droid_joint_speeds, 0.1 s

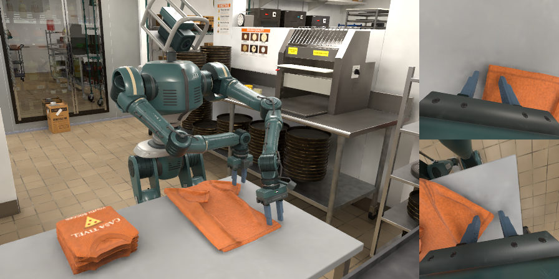R joints 50 -20 -91 69 -129 89 90, 282 195 22, 0 -1 -100, -1 100 -1, 41. L joints 76 16 -109 61 75 -54 55, 596 111 20, 27 0 -96, 1 -100 0, 44. Torso joints 456. Base. Camera 1333 -681 675, -78 53 -32, 56 83 2

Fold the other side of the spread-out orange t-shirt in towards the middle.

[0.07, -0.01, -0.14, -0.08, 0.12, -0.14, 0.02, 0.63, -0.03, -0.03, -0.04, -0.07, 0.03, 0.05, -0.03, 0.60, 0.003, 0.000, 0.000, 0.00]
